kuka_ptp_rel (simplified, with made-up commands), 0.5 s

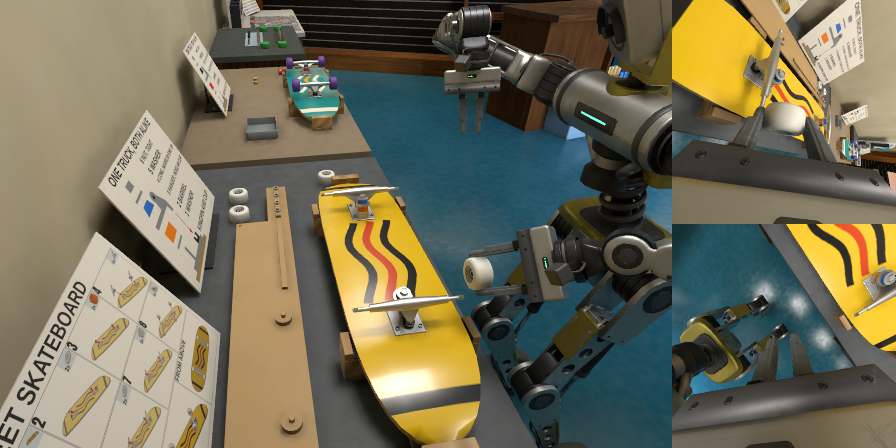R joints 112 46 -82 120 121 -89 13, 322 -99 298, -3 26 -97, 91 -40 -13, 19. L joints 94 91 -108 134 -121 21 -101, 431 236 177, 71 -50 -49, 0 -70 71, 52. Torso joints 406. Base. Camera 756 740 645, -13 -82 -56, -99 16 -1

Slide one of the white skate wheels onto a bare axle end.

L: PTP_REL {A1 -6.56, A2 -2.86, A3 -4.28, A4 -3.27, A5 -24.99, A6 -6.66, A7 19.05}
L: GRIP(42.6)
